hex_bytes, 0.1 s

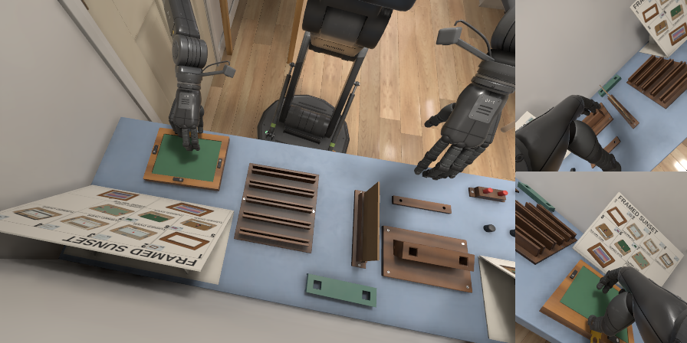R -169 625 335, -3 97 -23, -14 -24 -96, 50, tips 15 14 124, 24 79 125, 7 79 125, -10 40 66, -21 39 60. L 354 453 226, 0 100 0, 35 0 94, 96, tips 15 12 123, 21 -106 124, 4 -106 125, -13 -107 122, -28 -104 102. Base. Camera 1446, 1 94 35, 100 -1 0

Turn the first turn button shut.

8CC8A07DB81A8018007B98008008008008008008008008008008008008008008008048057FD800800800000800800800800800800800800800800800800800800800800800800
